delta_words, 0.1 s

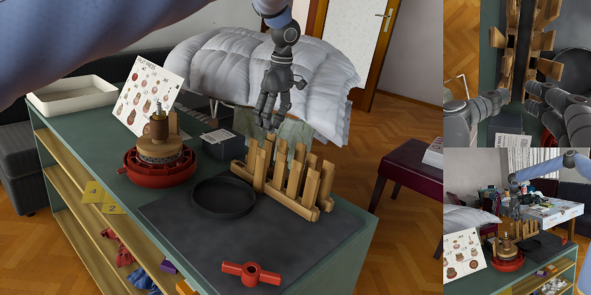R 174 396 913, -1 100 0, -72 -1 -69, 20, tips 0 -22 176, 15 21 178, -15 21 178. Base. Camera 600, 3 47 88, 100 -6 0

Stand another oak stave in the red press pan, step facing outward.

R right 34 down 9 near 12 cw 2 tipright 1 open 1t500500500i500500500m500500500 B500500500
